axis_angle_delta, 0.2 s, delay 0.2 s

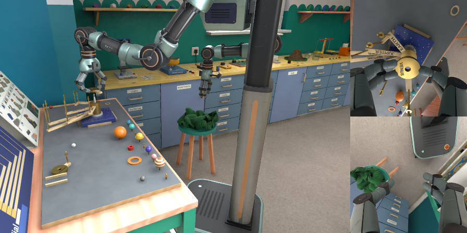R 175 -255 46, 0 -3 -100, 13 99 -3, 60, tips 0 -39 146, 12 38 146, -12 38 146. L 575 228 153, 1 0 -100, -39 -92 0, 39, tips 0 28 130, 12 -28 131, -12 -28 131. Base. Camera -139 1081 477, 33 -86 -39, -93 -36 1

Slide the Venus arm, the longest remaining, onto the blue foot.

right position: 0.0 0.0 0.0; gripper: 6.0; thumb: 0.0 0.0 0.0; index: 0.0 0.1 0.0; middle: 0.0 0.1 0.0
left position: -0.2 -0.1 -2.0; rotation: -0.03 0.22 -0.97 0.5; gripper: 2.4; thumb: 0.0 -1.7 -0.8; index: 0.0 1.3 -0.5; middle: 0.0 1.2 -0.5
base: 0.0 0.0 0.0
